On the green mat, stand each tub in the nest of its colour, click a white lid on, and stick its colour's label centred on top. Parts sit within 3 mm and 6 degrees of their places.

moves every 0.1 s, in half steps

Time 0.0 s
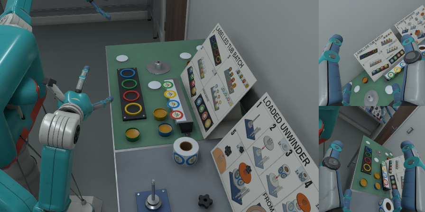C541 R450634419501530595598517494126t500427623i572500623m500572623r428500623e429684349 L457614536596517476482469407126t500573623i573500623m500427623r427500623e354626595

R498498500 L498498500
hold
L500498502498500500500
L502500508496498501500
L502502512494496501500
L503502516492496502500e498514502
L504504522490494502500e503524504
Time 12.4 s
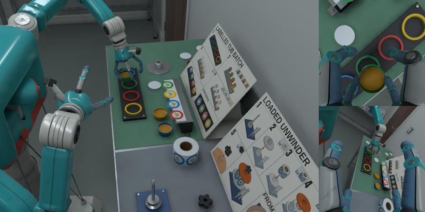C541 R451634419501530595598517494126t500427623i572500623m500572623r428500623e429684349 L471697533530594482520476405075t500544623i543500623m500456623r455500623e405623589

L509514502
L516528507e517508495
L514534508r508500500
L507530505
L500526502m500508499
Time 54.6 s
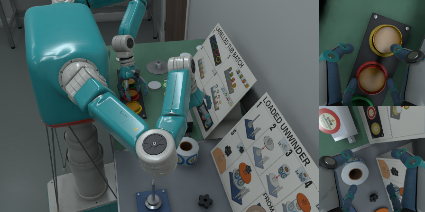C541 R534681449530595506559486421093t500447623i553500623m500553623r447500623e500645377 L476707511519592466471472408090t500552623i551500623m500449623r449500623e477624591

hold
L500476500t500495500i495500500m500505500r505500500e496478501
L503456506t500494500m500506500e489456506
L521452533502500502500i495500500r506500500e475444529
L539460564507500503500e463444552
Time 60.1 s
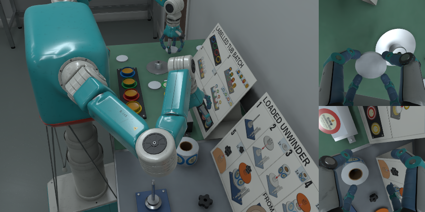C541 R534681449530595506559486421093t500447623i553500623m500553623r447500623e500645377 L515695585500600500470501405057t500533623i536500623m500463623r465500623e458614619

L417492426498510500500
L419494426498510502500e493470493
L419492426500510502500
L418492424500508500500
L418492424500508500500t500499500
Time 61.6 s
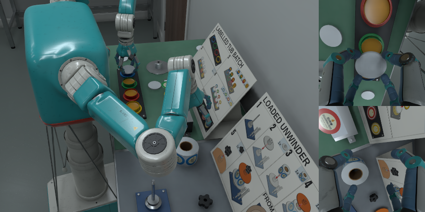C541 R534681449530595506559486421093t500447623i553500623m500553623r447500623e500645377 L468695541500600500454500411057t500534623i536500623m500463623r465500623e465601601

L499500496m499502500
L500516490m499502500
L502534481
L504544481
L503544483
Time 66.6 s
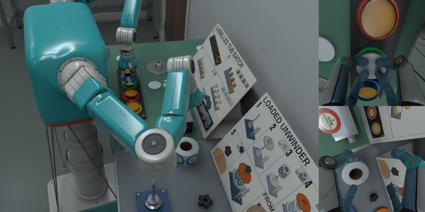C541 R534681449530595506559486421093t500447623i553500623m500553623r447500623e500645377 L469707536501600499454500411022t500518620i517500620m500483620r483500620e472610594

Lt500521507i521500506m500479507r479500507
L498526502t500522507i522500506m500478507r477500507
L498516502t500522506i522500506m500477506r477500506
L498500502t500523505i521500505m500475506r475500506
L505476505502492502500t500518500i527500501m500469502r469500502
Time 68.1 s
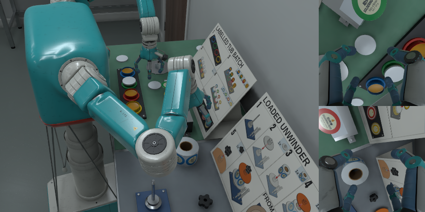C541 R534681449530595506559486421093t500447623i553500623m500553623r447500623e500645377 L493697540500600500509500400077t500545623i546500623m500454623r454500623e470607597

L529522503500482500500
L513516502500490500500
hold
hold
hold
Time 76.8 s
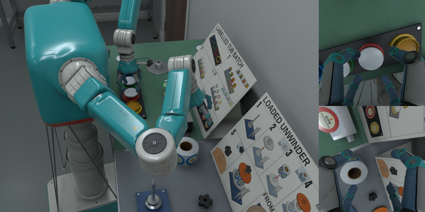C541 R534681448531595505559485421093t500447623i553500623m500553623r447500623e500644377 L473698516510599494564489424078t500551624i541500623m500459623r460500623e471596572

R498498498 L498454502483500477500r487500500e469452516
L496456503483500477500e471460518
L496462501488500482500
L498470498491500487500
L500482498
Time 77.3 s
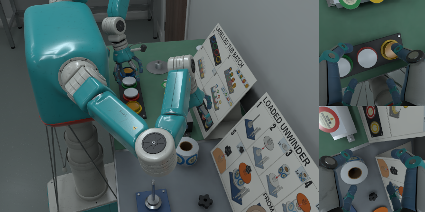C541 R534681448531595505559485421093t500447623i553500623m500553623r447500623e500644377 L473687516528594481560468427093t500554623i553500623m500447623r447500623e465587578

hold
hold
hold
B499500497
B497500488
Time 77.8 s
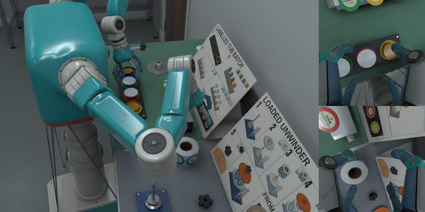C541 R534681448531595505559485420093t500447623i553500623m500553623r447500623e500644377 L473687516528594481559467427093t500554623i553500623m500447623r447500623e464587578

L498498500 B494500473
B491500458
R495496497 B488499447
L500498498 B485497437
R500500498 B484497427
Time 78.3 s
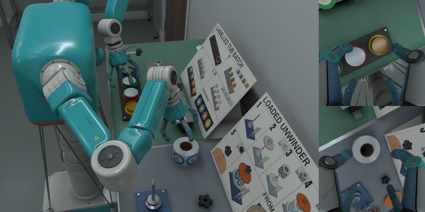C541 R518681430531595500546485412093t500447623i553500623m500553623r447500623e477644366 L468687506525594477547467418093t500554623i553500623m500447623r447500623e469587570

R498498498 B483495417
R498498498500502500500 B482494412
B483492409
B484490411
B485488417
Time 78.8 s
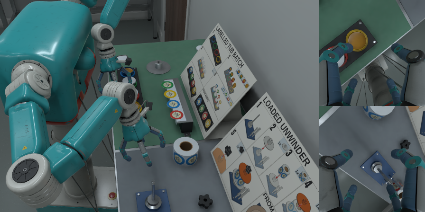C541 R489681407530595492523485404093t500447623i553500623m500553623r447500623e434644355 L460687493519594471526467409093t500554623i553500623m500447623r447500623e475587556

L500498500 B488487423
B491485435
B494484452
R502498502 B498483467
B502482474
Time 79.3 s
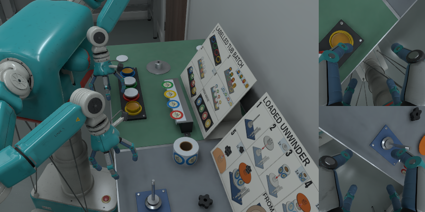C541 R471680397529595488508485401093t500447623i553500623m500553623r447500623e406644354 L454687486514594469513467406093t500554623i553500623m500447623r447500623e479587545

B503481470
L500498500 B503480462
R498496500 B504479455
B504478460
B504476478
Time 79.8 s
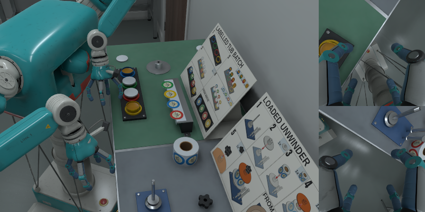C541 R456681388527595484494485401093t500447623i553500623m500553623r447500623e385644355 L453687479509594467499467406093t500554623i553500623m500447623r447500623e485587533

R502498502500498500500
hold
hold
hold
hold
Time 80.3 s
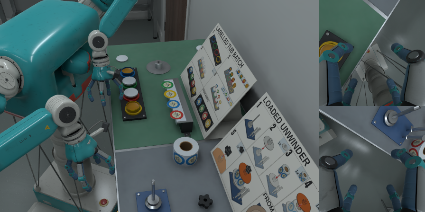C541 R457681388527595484494485401093t500447623i553500623m500553623r447500623e384644355 L453687479509594467499467406093t500554623i553500623m500447623r447500623e486587532

hold
hold
hold
hold
L512492512t500498500i499500500m500501500r501500500 B500500500
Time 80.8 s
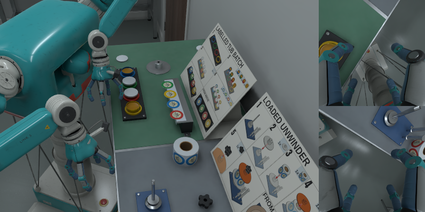C541 R457681388527595484494485401093t500447623i553500623m500553623r447500623e384644355 L453686479509594467499467406093t500554623i553500623m500447623r447500623e486587532

L532488527502502500500t500489500i486500500m500513500r514500500
L551490545502506500500t500496500i497500500m500503500r503500500
L570494558504508499500t500490499i486500499m500514499r514500499e526492591
L582496564506508501500t500503500i504500500m500496500r496500500e519492600
L580496568506508501500t500503500e514498605
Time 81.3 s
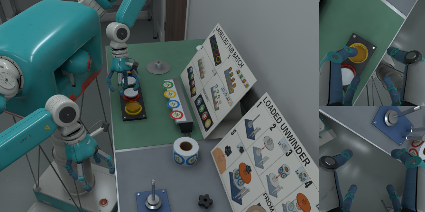C541 R456681388527595484494485401093t500447623i553500623m500553623r447500623e384644355 L471685493507595470493470405077t500546623i544500623m500455623r456500623e492585553

L579496572506508499500m500493500e510504606
L577498573506510499500e504508605
L576498575506510499500e498514604
L570496578506510501500e491520603
L567496581506512501500e491536610
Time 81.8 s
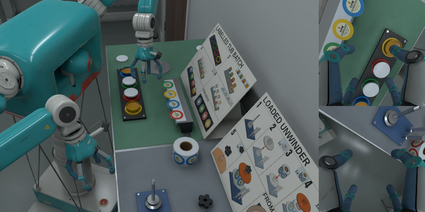C541 R456681388527595484494485401093t500447623i553500623m500553623r447500623e384644355 L492685514505596474485475404086t500549623i549500624m500450623r450500623e492588582

L565498585508512498500e486548609
L564498588508512498500e479552602
L561496586508514498500e473548591
L560496588508514498500
L558496589508512498500
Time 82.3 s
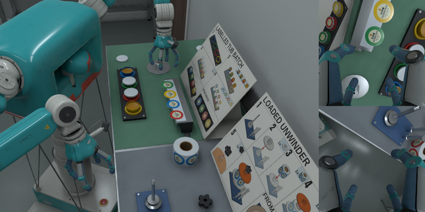C541 R456681388527595484494485401093t500447623i553500623m500553623r447500623e384644355 L509685539503598480474481405086t500549623i549500623m500450623r450500623e486601609

L554496589508512498500e467536559
L552498592508514500500e469534551
L553498594506512501500e470522536
L552496592506512499500e473514528
L552496592508512498500
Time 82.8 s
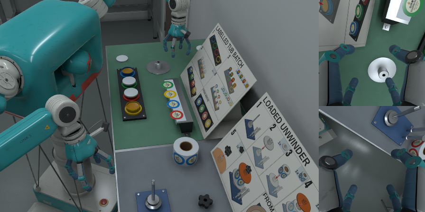C541 R456681388527595484494485401093t500447623i553500623m500553623r447500623e384644355 L523685565501599486463487408086t500549623i549500623m500450623r450500623e477608622

L553498594508512498500
L553498594508512498500
L551498594508512500500
L550496592506512501500
L552498592506510499500
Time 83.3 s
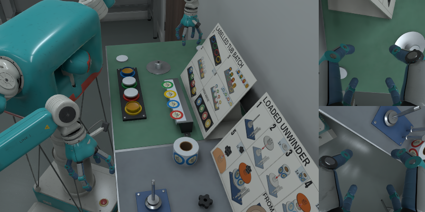C541 R456681388527595484494485401093t500447623i553500623m500553623r447500623e384644355 L537685591500600492454493412086t500549623i549500623m500450623r450500623e475611624

L550498592506510499500e513500491
L550500592506510499500
L552508590506510499500
L548524589506510499500
L541546578504508499500
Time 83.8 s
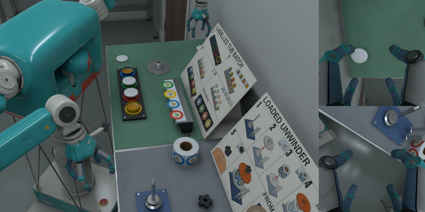C541 R456681388527595484494485401093t500447623i553500623m500553623r447500623e384644355 L551689616499600498446498416086t500549623i549500623m500450623r450500623e481614621

L532560561504506499500
L519560537504504499500
L509548517504504497500
L501524504502502498500
L498504500
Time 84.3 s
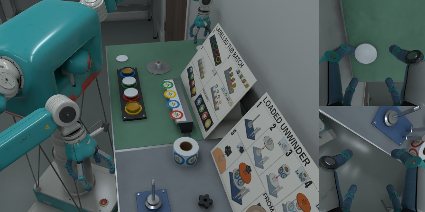C541 R456681388527595484494485401093t500447623i553500623m500553623r447500623e384644355 L555701623500600500443500418086t500549623i549500623m500450623r450500623e488621617

hold
hold
L498516502t500499500i499500500m500501500r501500500
L498536502
L500550502
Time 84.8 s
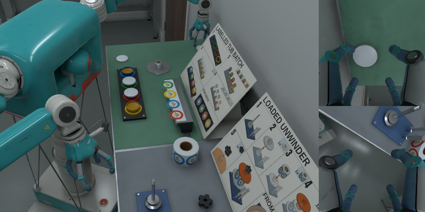C541 R456681388527595484494485401093t500447623i553500623m500553623r447500623e384644355 L555707624500600500443500418085t500549623i549500623m500451623r451500623e489623616

L500554502
L498544502
L498530500
L498514500
hold
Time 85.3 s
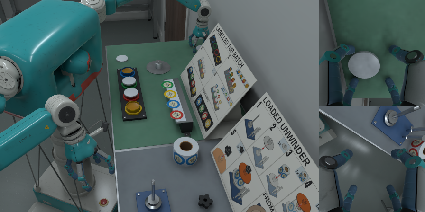C541 R456681388527595484494485401093t500447623i553500623m500553623r447500623e384644355 L555715624501600500443501418085t500549623i548500623m500451623r451500623e491628615

hold
Lt500497500i496500500m500504500r504500500
Lt500489500i488500500m500512500r512500500
Lt500489500
Lt500488500i488500500m500512500r512500500
Lt500495500i495500500m500505500r505500500
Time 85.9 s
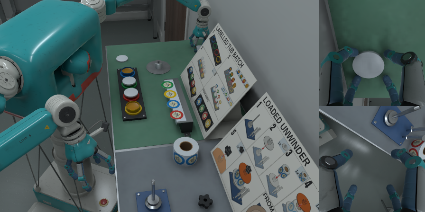C541 R456681388527595484494485401093t500447623i553500623m500553623r447500623e384644355 L555715624501600500443501418062t500536623i541500623m500461623r460500624e491628615

Lt500496500i495500500m500505500r505500500
Li495500500m500505500r505500500
hold
Li495500500r505500500
Li495500500m500501500
Li495500500
hold
Lt500496499i495500499m500505499r505500499
hold
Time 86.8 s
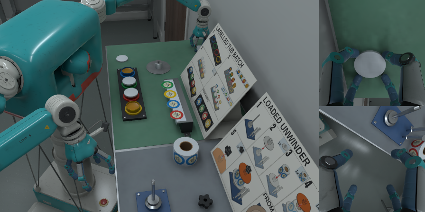C541 R456681388527595484494485401093t500447623i553500623m500553623r447500623e384644355 L555715624501600500443501418058t500534623i539500624m500463623r464500624e491628615

hold
hold
L496500501t500499500i498500500m500502500r501500500
L498498500t500501500i500500501m500500501r499500500
L498496500t500502500i502500500m500498500r497500500
Lt500503500i503500500m500497500r496500500
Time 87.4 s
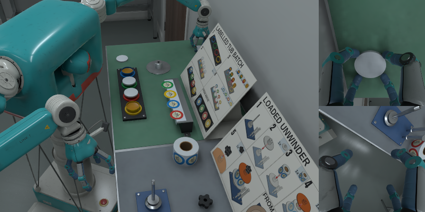C541 R456681388527595484494485401093t500447623i553500623m500553623r447500623e384644355 L555715624500600500443500418059t500535623i539500623m500462623r466500623e491628615

L500498500t500504500i505500500m500495500r495500500
L500500500t500499500i495500500m500504500r501500500
Li495500500
Lt500497500
Li495500500m500504500
Lt500497499i496500499m500504499r503500499
hold
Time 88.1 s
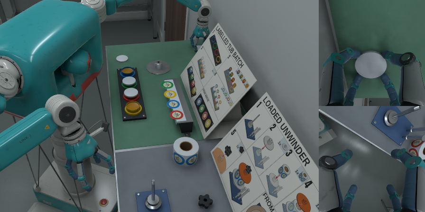C541 R456681388527595484494485401093t500447623i553500623m500553623r447500623e384644355 L555715624500600500443501418057t500534623i537500623m500464623r466500622e492628615

Lt500497499i496500499m500505499r504500499
L498500500r503500500
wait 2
L498480500i497500500m500504500r502500500
L497458496t500498500m500503500
L489432484i498500500
